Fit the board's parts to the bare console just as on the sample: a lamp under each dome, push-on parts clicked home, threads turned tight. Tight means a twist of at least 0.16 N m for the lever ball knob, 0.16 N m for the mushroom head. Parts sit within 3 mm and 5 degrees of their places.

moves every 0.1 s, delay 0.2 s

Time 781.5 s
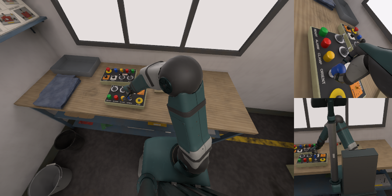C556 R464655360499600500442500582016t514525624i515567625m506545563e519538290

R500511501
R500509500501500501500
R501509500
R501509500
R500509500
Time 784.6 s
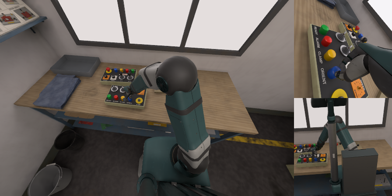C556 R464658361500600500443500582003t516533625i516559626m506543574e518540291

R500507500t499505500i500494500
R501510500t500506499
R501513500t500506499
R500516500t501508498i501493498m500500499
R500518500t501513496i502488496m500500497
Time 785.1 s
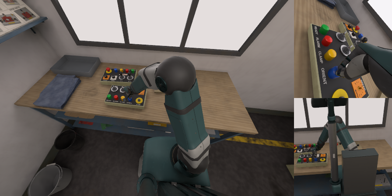C556 R464659362499600500443499582000t515536625i516552626m506543574e517541293

R500519501t502516494i503485494
Rt502517494m500500497
R500513500m500500497
R500505501m500500497
R500497501t501516495m500500497
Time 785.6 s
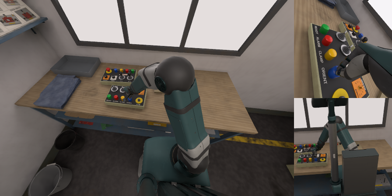C556 R463659362500600500443500582000t515537625i519547624m506543571e516541294

R500491501m500500497
R500491501m500500497
R500495500m500500497
Rm500500497
Rm500501498
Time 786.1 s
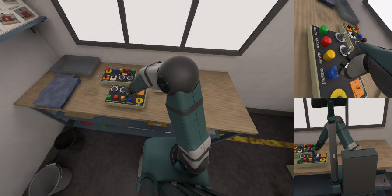C556 R464656361500600500443500582000t515540624i519549625m506544566e518539291

R501499500t502513495
R505494504500501500500t501504498i498498499m500500502
R510490510500503500500t501486501i497516502m500500506
R519491520500506500500t501473500i497531501m500501508
R527496529500508500500t500474500i498530500m500500506
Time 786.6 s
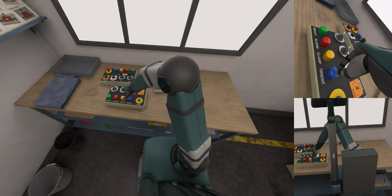C556 R465655361500600500443500582000t515540624i519549625m506544564e519539290

R536500538500510500500m500500502
R542502544500512500500m500499503
R545502547500512500500t500498500
R546502547500512500500
R547502547501511500500m500500501
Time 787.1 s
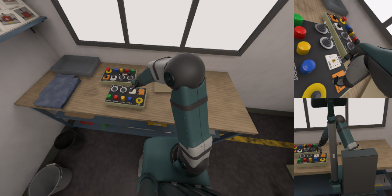C556 R481653379499600500458500591035t515512624i515581625m506544573e525541298

R547503547501511500500
R547503547500510500500
R547502547500510500500
R547502547501509500500
R547502547501509500500
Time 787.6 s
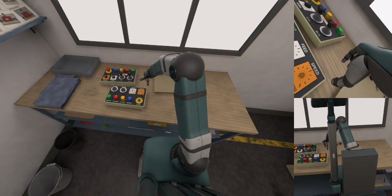C556 R502655401500600499475500597036t515512624i515582625m506544574e531547307

R546503547501509500500
R546503547501508500500
R546502546501508500500
R546502546500507500500
R546503547500507500500
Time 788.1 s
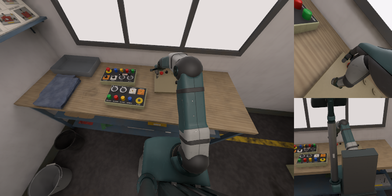C556 R525656425500600500491500600036t515512624i515582625m506544574e539559320

R545504546501507500500
R539505540501506500500
R532508533501504500500
R522513522
R513516513501501500500
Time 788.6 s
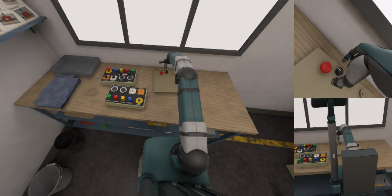C556 R549658449499600499505501600035t515512624i515582625m506544574e549589335

R506510506
R502504502501500500500
hold
hold
R500509500t501505500i500495500
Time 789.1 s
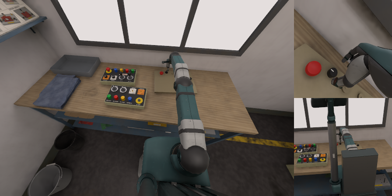C556 R554663454500600500507500600035t515512624i515582625m506544574e550600337

R500519500
R500522500t500505500i500495500
R500518501t500504500i500495500
R500512500t500504500i500495500
R500507500t500504500i500495500
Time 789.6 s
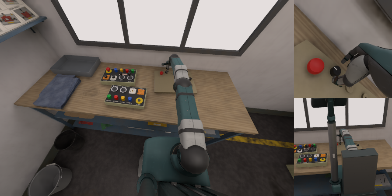C556 R554669454500600500506500600029t515516624i515577625m506544574e550603337

Rt500504500i500495500
R500501500t500504500i500495500
Rt500504500i500495500
Rt500505500i500495500
Rt500505500i500495500
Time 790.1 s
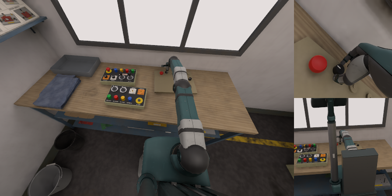C556 R554673454500600500506500600019t516523625i516569625m506544574e550606338

Rt500501500i500499500
Rt500505499i501495499m500500499
Rt500509497i501490497m500500497
Rt500512497i501488496
Rm500500497
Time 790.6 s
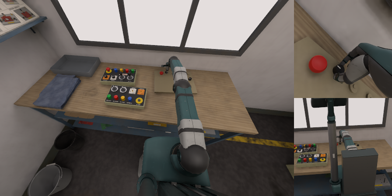C556 R554673454500600500506500600015t516525625i516567626m506544574e550605338

R500498500t501512497i502488497m500500497
R500490500m500500497
R498480499t501513497m500500497
R491471493500499500500
R482469485500498500500m500500497
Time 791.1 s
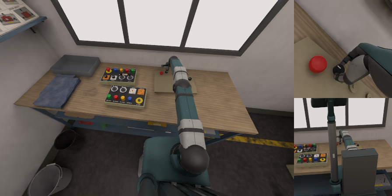C556 R554670454500600500506500600014t515526624i516565625m506544569e550602337

R468475474500496500500
R457484464500494500500m500500497
R451491459499492500500
R449495457499492500500
R449497458499492500500m500501498
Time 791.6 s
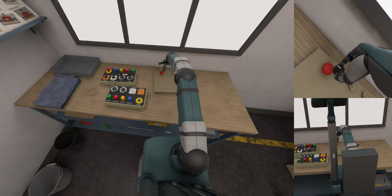C556 R540658442500600501499499600014t515526624i516566625m507544565e543573329

R449497458499491500500
R448497458499491500500
R448497458499491500500
R448497459499490500500
R448496459499490500500
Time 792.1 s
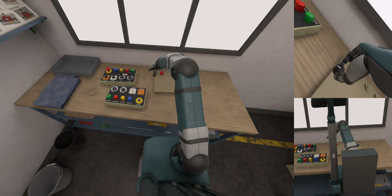C556 R514656421500600501484499599014t515526624i516566625m507545562e533556317

R448496459499490500500
R448496458499489500500
R448496458500489500500
R448497459500489500500
R454500464499490500500
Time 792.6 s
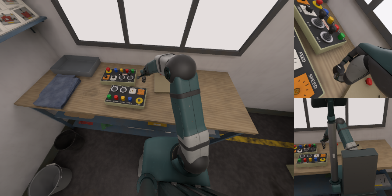C556 R490654402500600500468500595014t515526624i516566625m507545562e526549309

R461503470499492500500
R473510479500494500500
R484514487
R493511494
R497504498499500500500
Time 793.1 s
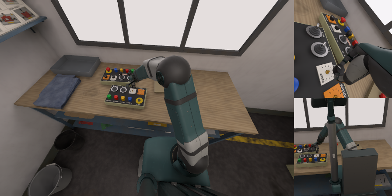C556 R469656385500600501452500588014t515526624i516566625m507545562e518547303

R499500499500500500500
hold
hold
R500503500501500500500
R501506500502499501500
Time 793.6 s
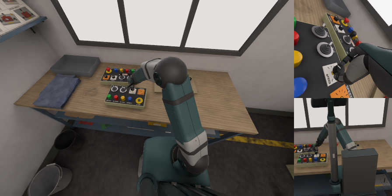C556 R468658384500600500451500587014t515526624i516566625m507545562e517547303

R501508500
R501508501
R500509500500500500500
R500508500t502512498i501488497
R500506500
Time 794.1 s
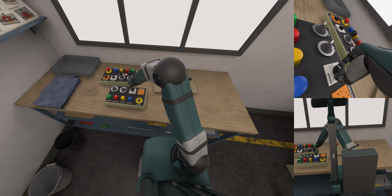C556 R468662384499600502451498587014t515526624i516566625m507545562e516549304

R500503500
R500502500
hold
hold
R499500491499499500500t500509498i501491498
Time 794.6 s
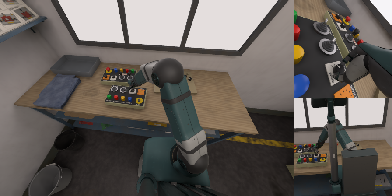C556 R468664384499600502451498587014t516526625i515566626m507545562e516550305

R497500484498499500500t500503499i500497499
R500501488t501498500i501500500
R505501498499501499500t501492501i501499499
R509501504499502500500t500491501i500501499
R511501505499502500500t499493500i499501499m500499505
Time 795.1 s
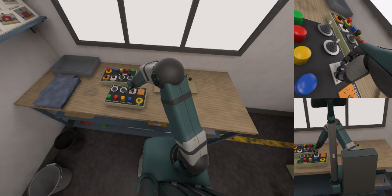C556 R467664381499600501450499587013t516529624i515571626m507545562e516549304

R512501503499502500500t499496500m500499506
R510500503i500498499m500501507
R501500511500501500500i500497499m500500506
R492500519i500497499m500500505
R489500513500499500500i500499500m500499504
